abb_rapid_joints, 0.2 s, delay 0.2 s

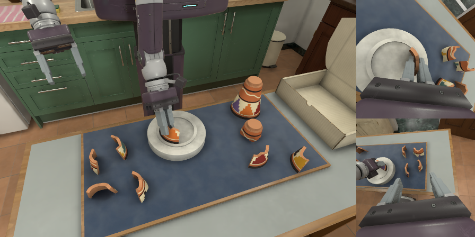R joints 60 17 50 125 113 50 -16, 305 -302 235, 69 22 -70, 30 -95 0, 70. L joints -50 54 43 79 -116 37 19, 414 -52 79, 62 9 -78, 46 -85 26, 13. Torso joints 919. Camera 824 -108 561, -68 15 -72, 20 98 1
T_ROB_R: MoveAbsJ [60.3,17.2,50.2,124.7,112.6,49.6,-15.7], vmax, fine, tool0;
T_ROB_R: g_MoveTo 70.1;
T_ROB_L: MoveAbsJ [-50.2,54.3,42.7,78.6,-116.3,36.5,18.6], vmax, fine, tool0;
T_ROB_L: g_MoveTo 13.3;
Set_torso [918.7];

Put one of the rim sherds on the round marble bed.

T_ROB_L: MoveAbsJ [-50.1,54.0,43.0,78.5,-117.1,36.3,19.2], vmax, fine, tool0;
T_ROB_L: g_MoveTo 26.3;
